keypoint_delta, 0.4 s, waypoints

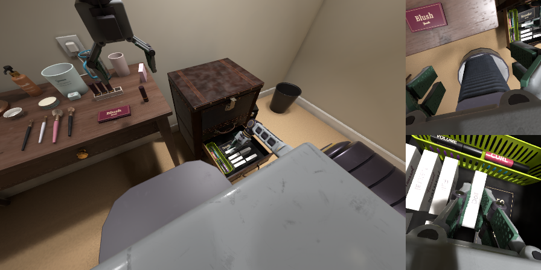R 209 829 508, -52 81 -28, -47 0 88, 18. L -201 193 364, 0 100 0, 88 0 48, 112. Camera 1150, 0 79 61, 100 0 0

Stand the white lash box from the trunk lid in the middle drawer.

R500500500505501490496501508 L500500500500500500500500500
